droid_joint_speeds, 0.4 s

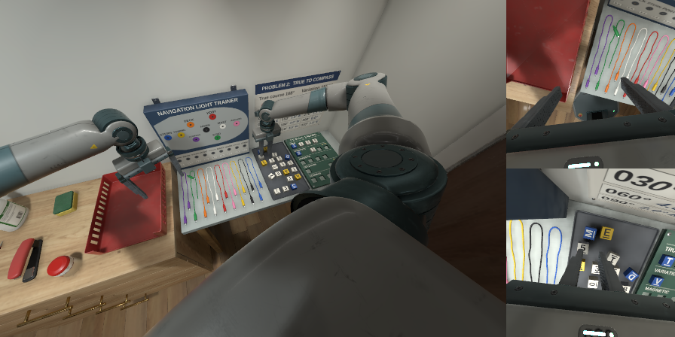R joints 63 69 -91 96 77 -65 50, 514 -509 56, 0 0 -100, -35 -94 1, 33. L joints 86 14 -95 98 -95 84 -95, 560 -21 222, 0 0 -100, 0 -100 0, 128. Torso joints 856. Base. Camera 111 -52 751, 43 -39 -81, -67 -74 0

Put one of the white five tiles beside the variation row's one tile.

[0.01, -0.04, 0.00, -0.01, -0.01, -0.01, 0.03, 0.74, 0.00, 0.00, 0.00, 0.00, 0.00, 0.00, 0.00, 0.00, 0.000, 0.000, 0.000, 0.000]
